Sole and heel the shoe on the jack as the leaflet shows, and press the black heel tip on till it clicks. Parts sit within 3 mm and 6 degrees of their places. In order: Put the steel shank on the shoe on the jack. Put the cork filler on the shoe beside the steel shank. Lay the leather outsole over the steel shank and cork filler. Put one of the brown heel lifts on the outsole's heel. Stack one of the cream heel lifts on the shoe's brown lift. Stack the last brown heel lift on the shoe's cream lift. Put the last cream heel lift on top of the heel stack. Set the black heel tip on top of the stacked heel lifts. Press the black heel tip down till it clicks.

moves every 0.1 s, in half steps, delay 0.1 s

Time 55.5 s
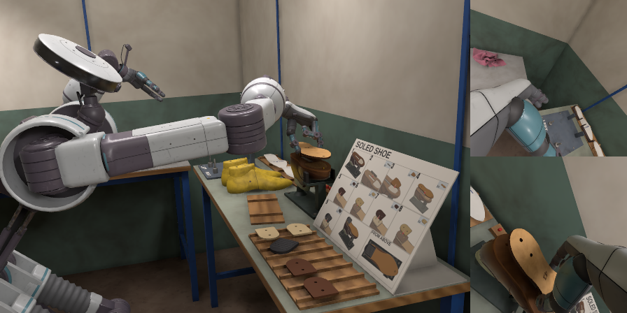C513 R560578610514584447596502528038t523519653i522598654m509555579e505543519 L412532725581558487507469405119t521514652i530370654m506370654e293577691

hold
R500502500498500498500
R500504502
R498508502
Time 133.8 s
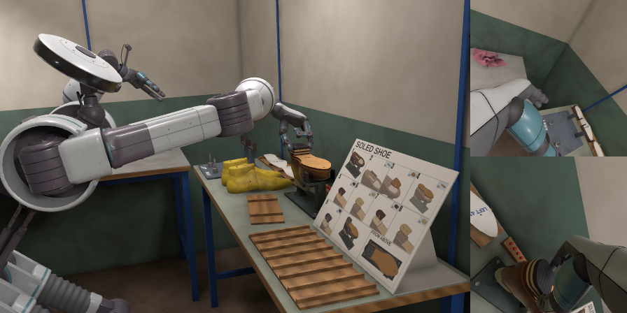C513 R555580629514579441597501524035t521519653i521595654m509554587e496536543 L412532725581558487507469405119t521514652i530370654m506370654e293577691

R500494500t501509499m500500496
hold
Rm500500496
hold
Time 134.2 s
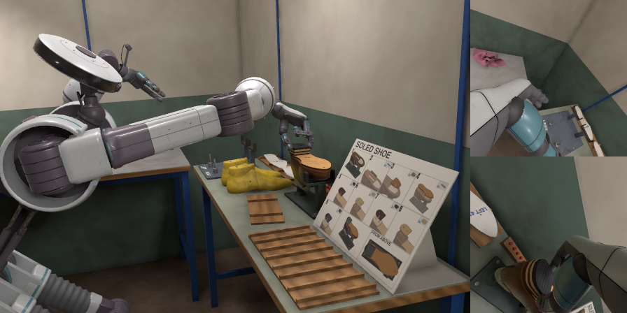C513 R555580629514579441597501524035t522519653i521594654m509554583e496536543 L412532725581558487507469405119t521514652i530370654m506370654e293577691

hold
Rm500501498
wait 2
R500498500t500506499i501494499
R500500500t500501500i500499500
Rt500499500i500501500m500500501
hold
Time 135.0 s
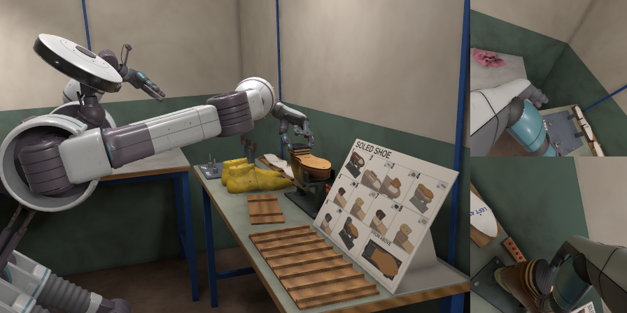C513 R555580629514579441597501524038t522518653i522595655m509555579e496536543 L412532725581558487507469405119t521514652i530370654m506370654e293577691

R498498500t500499500i500501500
R498494498i500501500
R496482492t500496500i500504500
R494470484t500493500i500509500m500499505
R483456466t499491500i500513500m500500507e509470460 Le500500500
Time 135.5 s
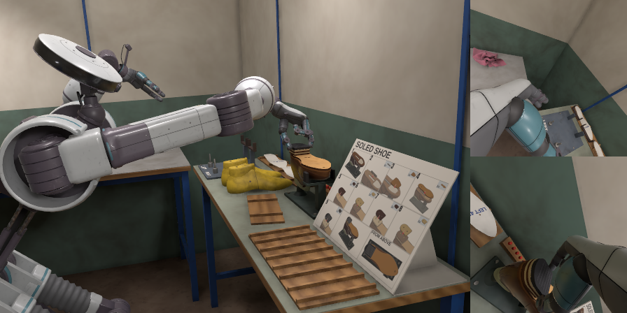C513 R555578629514579441597501524040t522516653i522598655m509555580e497536542 L412532725581558487507469405119t521514652i530370654m506370654e293577691

R475450446t499490500i500512500m500500507e515466442
R467444427t499489500i500510500m500500507e515448420
R463448417t500489500i500509500m500499506e504420408
R461450411t500489500i500510500m500500505e490392406
